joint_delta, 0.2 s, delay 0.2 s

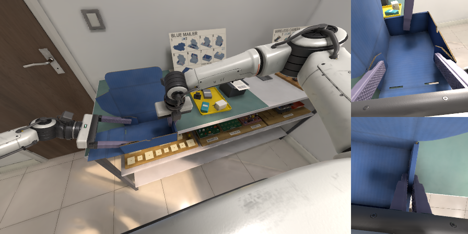R joints 100 30 -110 109 -102 71 82, 479 -110 887, 26 -1 -97, -1 -100 1, 9. L joints 78 50 -105 86 -20 48 -100, 482 86 897, -1 -90 -44, -100 2 0, 109. Torso joints 357. Base. Head -17 49. Camera 144 -23 1324, 63 -20 -75, -30 -95 0

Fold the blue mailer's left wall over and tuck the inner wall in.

R499499500499500497497498 L494524508482500539485490 E500500
